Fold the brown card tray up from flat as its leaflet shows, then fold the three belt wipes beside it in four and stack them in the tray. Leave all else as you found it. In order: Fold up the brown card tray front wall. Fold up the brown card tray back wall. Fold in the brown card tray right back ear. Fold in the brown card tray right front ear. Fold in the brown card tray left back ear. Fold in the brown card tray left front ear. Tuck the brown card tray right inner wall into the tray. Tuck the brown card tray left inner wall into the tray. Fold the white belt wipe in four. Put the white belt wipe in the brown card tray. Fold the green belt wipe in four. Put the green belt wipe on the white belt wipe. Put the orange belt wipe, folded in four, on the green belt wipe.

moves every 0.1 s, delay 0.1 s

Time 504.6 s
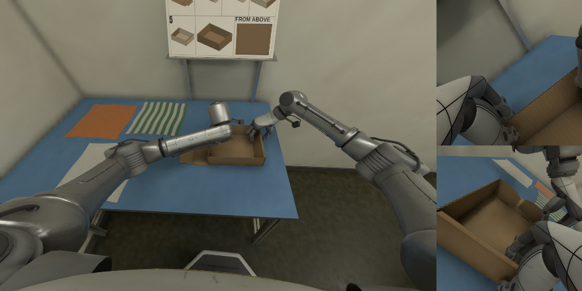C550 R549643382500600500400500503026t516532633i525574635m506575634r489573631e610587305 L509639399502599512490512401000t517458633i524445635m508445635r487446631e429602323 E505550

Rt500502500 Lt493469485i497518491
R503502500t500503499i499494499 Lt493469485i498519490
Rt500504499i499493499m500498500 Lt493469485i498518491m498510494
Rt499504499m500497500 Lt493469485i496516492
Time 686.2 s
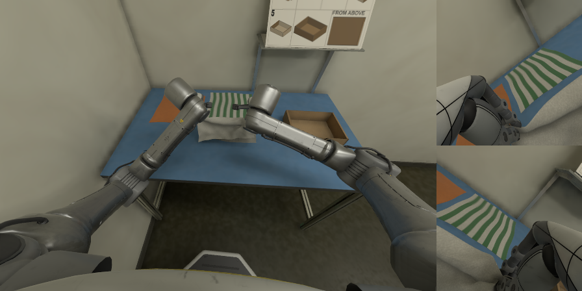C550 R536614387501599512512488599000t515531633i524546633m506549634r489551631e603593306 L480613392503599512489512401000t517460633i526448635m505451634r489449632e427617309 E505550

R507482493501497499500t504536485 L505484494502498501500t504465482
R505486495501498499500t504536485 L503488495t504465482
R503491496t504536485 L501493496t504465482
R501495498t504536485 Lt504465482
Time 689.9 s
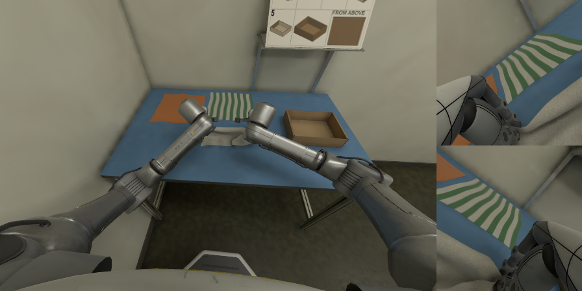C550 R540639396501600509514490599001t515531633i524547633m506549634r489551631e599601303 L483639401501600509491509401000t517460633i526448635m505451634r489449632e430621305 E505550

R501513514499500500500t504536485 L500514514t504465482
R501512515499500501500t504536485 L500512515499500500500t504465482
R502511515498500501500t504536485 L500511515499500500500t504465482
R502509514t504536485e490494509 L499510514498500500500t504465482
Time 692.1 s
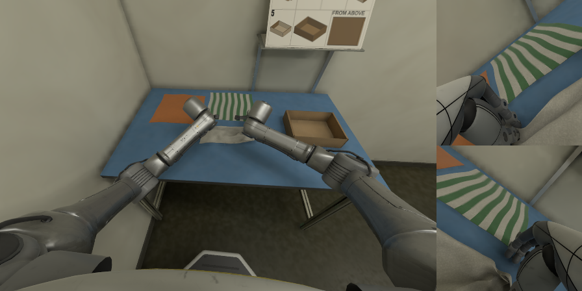C550 R541647406500600505514495599056t513515634i525587635m506586635r489587631e593599307 L484646411500600505491505401000t517460633i526448635m505451634r489449632e434617310 E505550

Lt504466482
Rt500500501 Lt504466482
R499499500 Lt504466482
Rt500501500 Lt504466483
R500498500t500501500 Lt504466483
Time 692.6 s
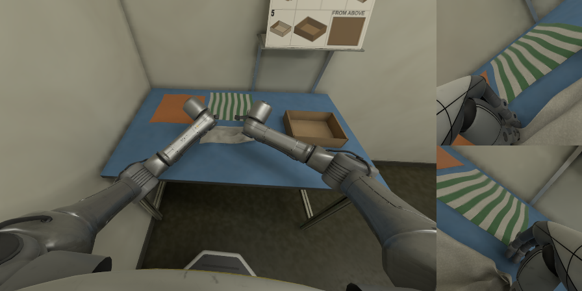C550 R541647406500600505514495599056t513514634i525587635m506586635r489588631e592599307 L484646411500600505491505401000t517460633i526448635m505451634r489449632e434617310 E505550

R500498501 Lt504466482
R500498501 Lt504466482
R500497500 Lt504466482
R500496500 Lt504466483
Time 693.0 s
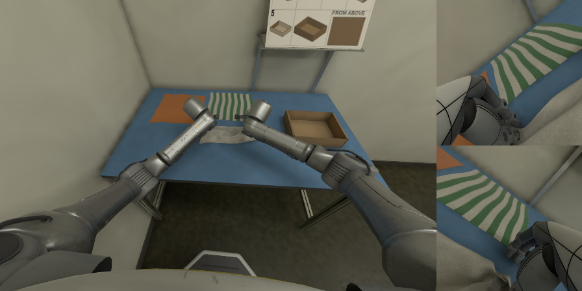C550 R541646407500600505514495599055t513515634i525587635m506586635r489588631e592599308 L484646411500600505491505401000t517460633i526448635m505451634r489449632e434617310 E505550

R500495500 Lt504466483
R500494500 Lt504466482
R500493499 Lt504466482
R500493499 Lt504466482
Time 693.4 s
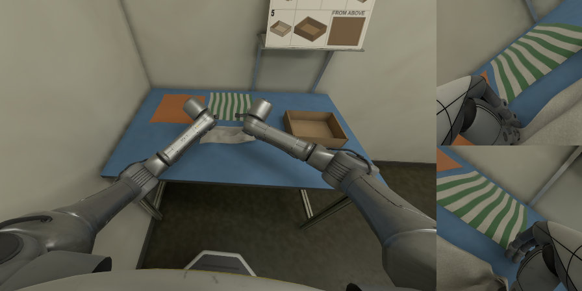C550 R541644407500600506514494599055t513515634i525587635m506586635r489588631e592598308 L484646411500600505491505401000t517460633i526448635m505451634r489449632e434617310 E505550

R500492499 Lt504466483
R500492499 Lt504466483
R499493499 Lt504466482
R499494499 Lt504466482
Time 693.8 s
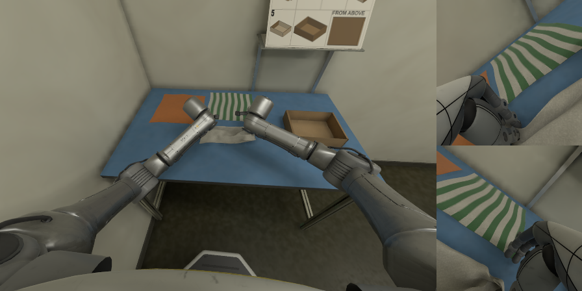C550 R541641407500600506514494599055t513515634i525587635m506586635r489588631e593597309 L484646411500600505491505401000t517460633i526448635m505451634r489449632e434617310 E505550

R500495499 Lt504466483
Lt504466483
R500498499 Lt504466482
Lt504466482
Lt504466482
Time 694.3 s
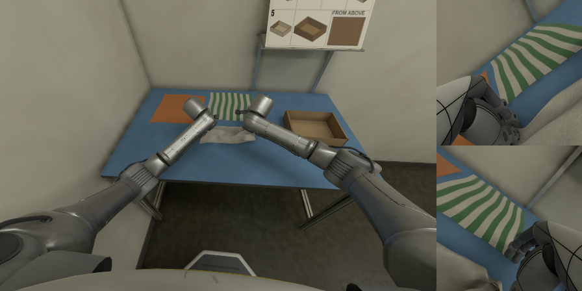C550 R541640407500600506514494599055t513515634i525587635m506586635r489588631e593597309 L484646411500600505491505401000t517460633i526448635m505451634r489449632e434617310 E505550

Lt504466483
Lt504466483
R499499499500499500500t501503500i500497500m500497500r500497500 Lt504466482
R496499499499497501500t501505500i500495500m500495500r500495500 Lt504466482
R493498499499496502500i500495500m500495500r500495500 Lt504466483
R490498498499495502500t501504500i500496500m500496500r500495500 Lt504466483
R488499497499494503500t500507499i500496500r500497500 Lt504466482
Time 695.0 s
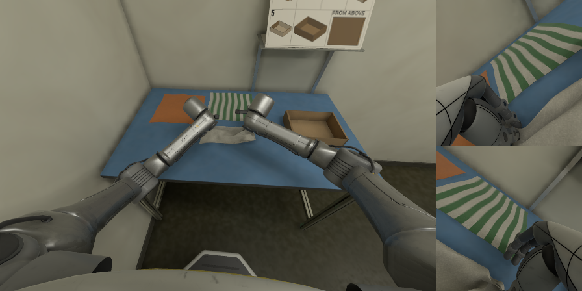C550 R539640407498600504510496599046t513520634i525582635m506581635r489583631e593596309 L483646411500600505491505401000t517460633i526448635m505451634r489449632e434617310 E505550

R488499498498493503500t500499500i500499500m500499500r500499500 Lt504466482
R488500498498493503500t500501500i500499500m500499500 Lt504466482
R489501498499495503500t500499500i500501500 Lt504466483
R490505498499497502500 Lt504466483
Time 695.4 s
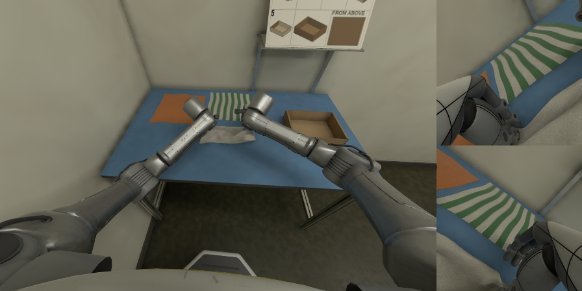C550 R534640406494600501500499600041t514522634i525579635m506579635r489581631e592596310 L484646411500600505491505401000t517460633i526448635m505451634r489449632e434617310 E505550

R493508498r500499500 Lt504466482
R495510499m500501500 Lt504466482
R497512499 Lt504466483
R499511499 Lt504466483
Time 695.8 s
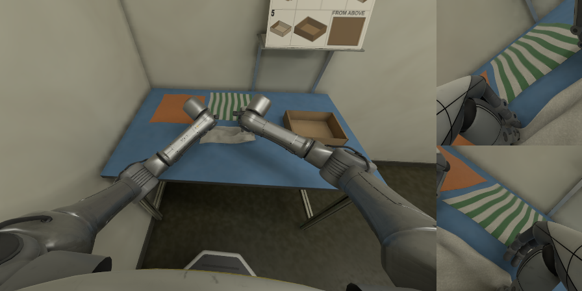C550 R531644406493600500499500600041t514522634i525580635m506580635r489580631e590598309 L484646411500600505491505401000t517460633i526448635m505451634r489449632e434617310 E505550

R500507499 Lt504466482
R500503499e499499501 Lt504466482
R499501499 Lt504466482
Lt504466483
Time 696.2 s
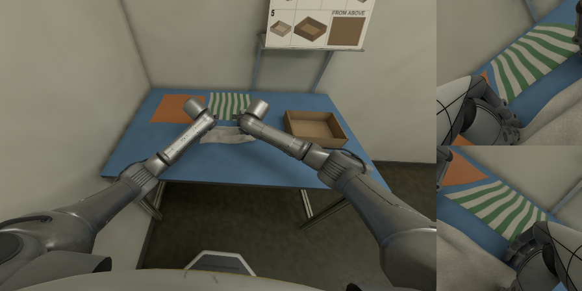C550 R531647406493600500499499600041t514522634i525580635m506580635r489580631e590598309 L484646411500600505491505401000t517460633i526448635m505451634r489449632e434617311 E505550

Lt504466483
Rt500499501 Lt504466483
Rt500502500i500497500m500497500r500497500 Lt504466482
Rt501504500i500495500m500495500r500495500 Lt504466482
Rt501505500r500495500 Lt504466483
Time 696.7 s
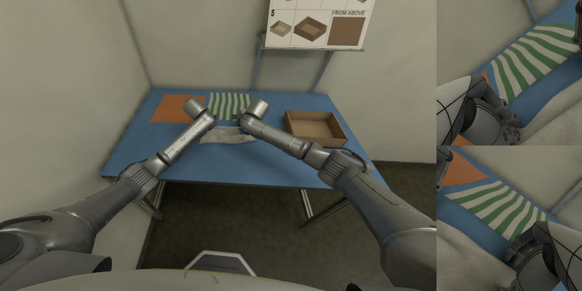C550 R531647406493600500499500600038t514523634i525577635m506577635r489577631e590598310 L483646411500600505491505401000t517460633i526448635m505451634r489449632e434617311 E505550

Ri500495500m500495500r500495500 Lt504466483
Rt501504500i500496500m500495500r500495500 Lt504466483
Rt501505500i500495500m500495500r500495500 Lt504466482
Rt501505500i500495500m500495500r500495500 Lt504466482
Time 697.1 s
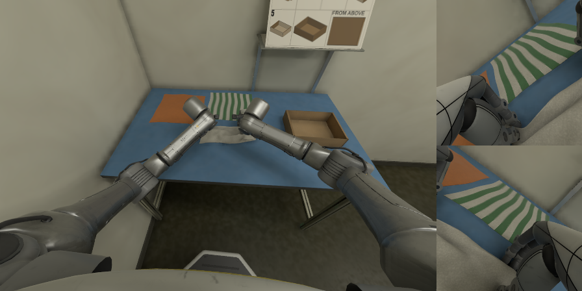C550 R531647406493600500499500600030t514525634i525572635m506571635r489571631e590598310 L483646411500600505491505401000t517460633i526448635m505451634r489449632e434617311 E505550

Rt501506500i500495500m500495500r500495500 Lt504466483
Rt501506500i500495500m500495500r500495500 Lt504466483
Rt501507500i500495500m500495500r500495500 Lt504466483
Rt501507500i500495500m500495500r500495500 Lt504466482
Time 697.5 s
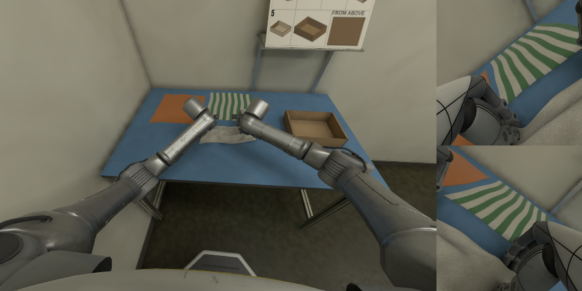C550 R531647406493600500499500600020t515529635i525566636m506565635r489564631e590598310 L484646411500600505491505401000t517460633i526448635m505451634r489449632e434617311 E505550

Rt501508499i500494500m500495500r500495500 Lt504466482
Rt501509499i500494500m500495500r500495500 Lt504466483
Ri500493500m500495500r500495500 Lt504466483
Rt501507500i500493500m500495500r500495500 Lt504466482
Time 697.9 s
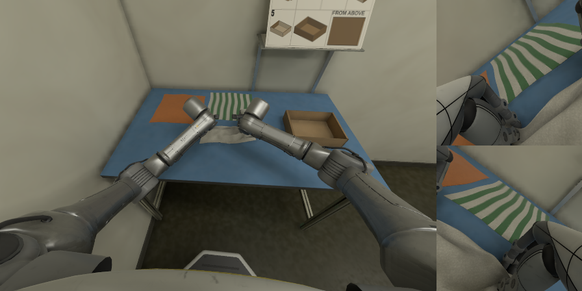C550 R531647406493600500499500600007t516535635i525559636m506559636r489558632e590598310 L484646411500600505491505401000t517460633i526448635m505451634r489449632e434617311 E505550

Rt500501500i499493499m500494500r500494500 Lt504466482
Ri499494498m500494499r500494500 Lt504466483
Rt501510497m500497498 Lt504466483
Rt503526491i497490495m500495496 Lt504466483
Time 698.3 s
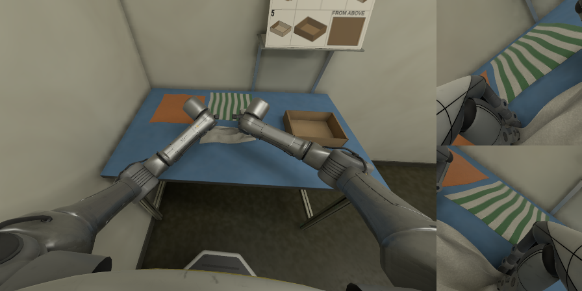C550 R531647406493600500499499600002t516535635i525552635m506555636r489553632e590598310 L484646411500600505491505401000t517460633i526448635m505451634r489449632e434617311 E505550

Rt505538483i495483492m499491494 Lt504466482
Rt505541480i494479490m499488494 Lt504466482
Rt505540480 Lt504466483
Rt505540480 Lt504466483
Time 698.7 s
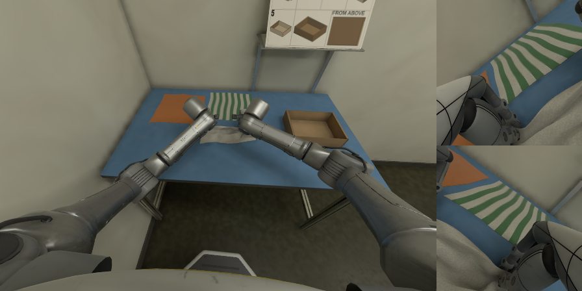C550 R531647406493600501499499600000t517539635i526552635m507556636r489552632e590598310 L484646411500600505491505401000t517460633i526448635m505451634r489449632e434617311 E505550

Rt506541479i493479489m499486493 Lt504466483
Rt506541479i493478489 Lt504466482
Rt506541479 Lt504466482
R501501500t506541479 Lt504466483
Rt506542479 Lt504466483
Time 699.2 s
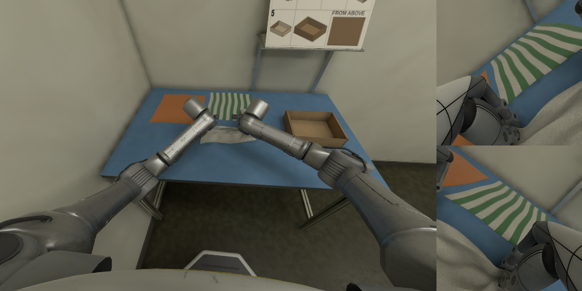C550 R530647406493600501499499600000t517539635i525552635m509555636r489552632e590598310 L484646411500600505491505401000t517460633i526448635m505451634r489449632e434617311 E505550

Rt506542479i493478488 Lt504466483
Rt506542479 Lt504466482
Rt506542479 Lt504466482
Rt506542479 Lt504466483
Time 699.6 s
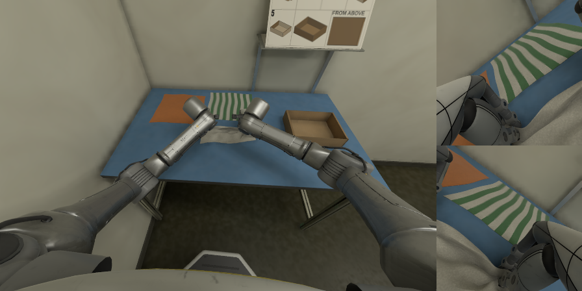C550 R531647406493600501499499600000t517540635i526552635m510556636r489552632e590598310 L484646411500600505491505401000t517460633i526448635m505451634r489449632e434617311 E505550

R500501499t506542478m496485492 Lt504466483
Rt506541478 Lt504466482
Rt506541479 Lt504466482
R501501499t506541479 Lt504466483
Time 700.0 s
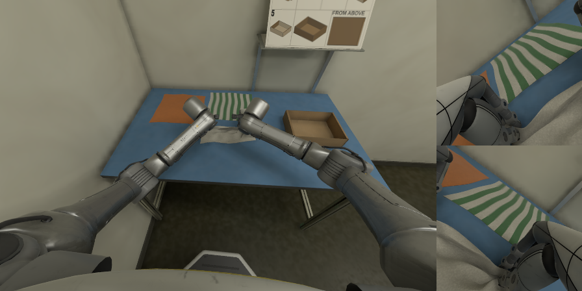C550 R531647406493600501499499600000t517541635i526553635m502555636r489551632e589598310 L484646411500600505491505401000t517460633i526448635m505451634r489449632e434617311 E505550

Rt506541479i492477488r500501500 Lt504466483
Rt505539479 Lt504466483
Rt505539479 Lt504466482
Rt505539479 Lt504466482
Rt505539479 Lt504466483
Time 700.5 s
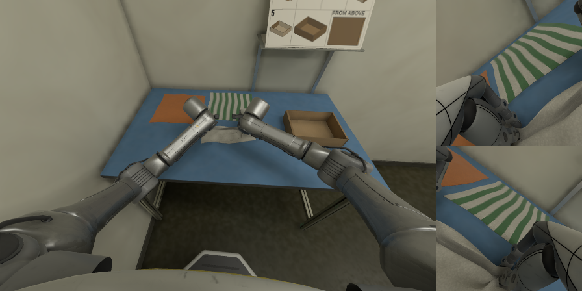C550 R531647406493600501499499600000t517542634i526554636m502555636r489550631e589598310 L484646411500600505491505401000t517460633i526448635m505451634r489449632e434617311 E505550

Rt505539479 Lt504466483
Rt505539479 Lt504466483
R500498497t505539479 L500497498t504466482
R500493494501500500500t505539479 L499492494t504466482
R501485490502501500500t505539479 L499485490501500499500t504466483
R501478487502501500500t505539479 L499478486t504466483
R500474485502501500500t505539480 L499475484501500499500t504466483
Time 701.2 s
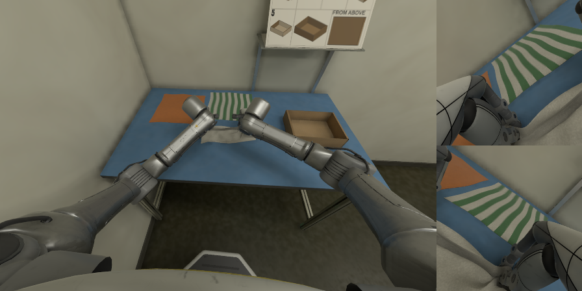C550 R531643403493600502499498600000t517543634i526554636m502554635r489549631e593598308 L483642408501600506491506401000t517460633i526448635m505451634r489449632e432618309 E505550

R500473484502501500500t505539480 L499475484501500500500t504466482
R500474483502501499500t505538480 L499475484501500500500t504466482
R500475483502501499500t505538479e510495498 L499475483501500499500t504466483e493500500
R501475482502501500500t505538479e511495498 L499476481501500499500t504466483
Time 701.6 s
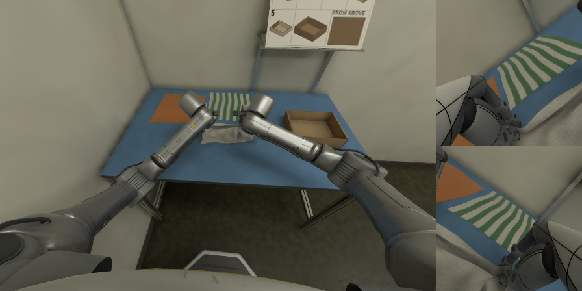C550 R531632397493600506501494600000t517543634i526555636m502554635r489549630e598597306 L483632401502600508491508401000t517460633i526448635m505451634r489449632e430619308 E505550

R501476481503501500500t505538479e510496497 L500476480502500499500t504466483
R501477480503501500500t505538479e509497497 L500477480502500500500t504466482
R500477479502501500500t505538479 L500477480502501500500t504466482
R501477480502501500500t505538479 L500477480502501500500t504466483
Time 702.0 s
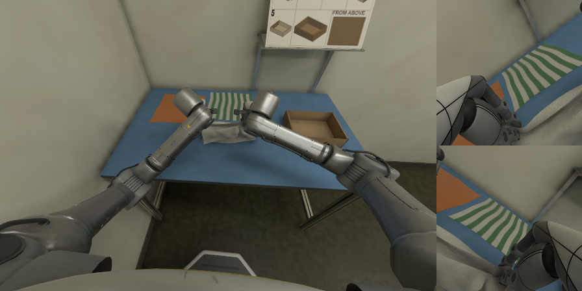C550 R531622389493599511503489599000t517543634i526555636m502554635r489549630e603596304 L483622393503599512491512401000t517460633i526448635m505451634r489449632e428620306 E505550

R501477480502501500500t505538479 L499478479502500499500t504466483
R500478479502501499500t505538479 L500478478t504466483
R500478478502501499500t505538479 L500478478502500500500t504466482
R501480477503501500500t505538479 L500480477502500500500t504466482
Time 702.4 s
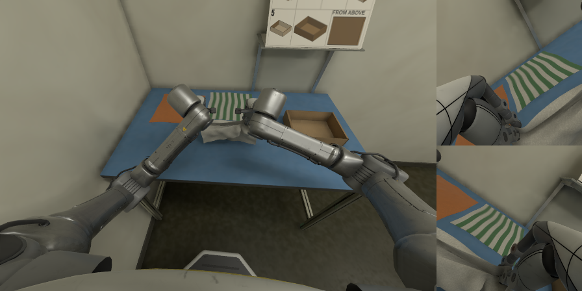C550 R531612381494599515504485599000t517543634i526555636m502554635r489549630e605595303 L483612385504599515491515402000t517460633i526448635m505451634r489449632e428621305 E505550

R501483475503501500500t505538479 L500484475502500500500t504465483
R500487472503500499500t505538479e507500495 L500488473503500500500t504465483
R500491471503500499500t505538479e507501494 L500492471503500500500t504465482
R500495473502500500500t505538479 L499495473502500500500t504465482
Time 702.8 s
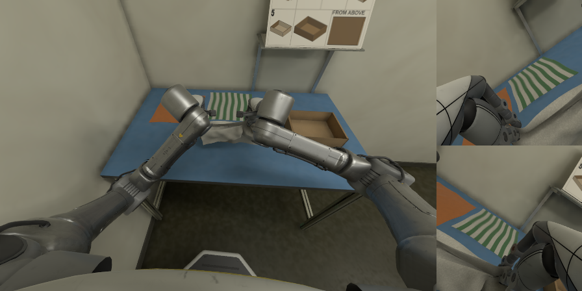C550 R531606370494598521505480598000t517543634i526555636m502554635r489549630e608596300 L483606374505598520492520402000t517460633i526448635m505451634r489449632e427623302 E505550

R500498479502500500500t505538479 L500497479502500500500t504465482
R500499487t505538479 L500498487t504465482
R500499494t505538479 Lt504465482
Rt505538479 L499500498t504465482
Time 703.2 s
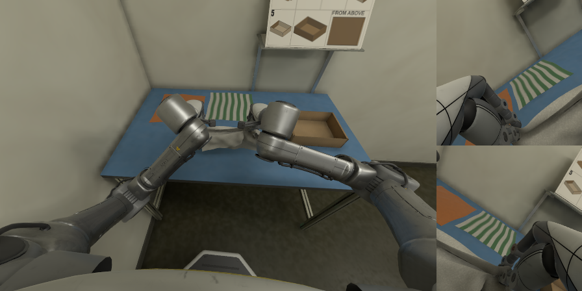C550 R531605363494597523505477597000t517543634i526555636m502554635r489549630e609598299 L483605367505597523492523403000t517460633i526448635m505451634r489449632e427625300 E505550

Rt505538479 Lt504465482
Rt505538479 Lt504465482
Rt505538479 Lt504465482
Rt505538479 Lt504465482
